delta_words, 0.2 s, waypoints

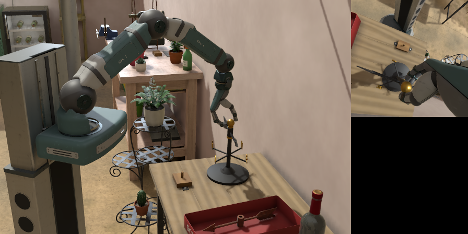R 219 655 1561, 59 80 -14, -77 60 19, 33, tips 15 23 124, 24 71 126, 6 70 125. Base. Camera 897, 0 38 93, 100 0 0

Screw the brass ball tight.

R right 1 near 2 ccw 27 close 1t500500500i500500500m500499500 B500500500
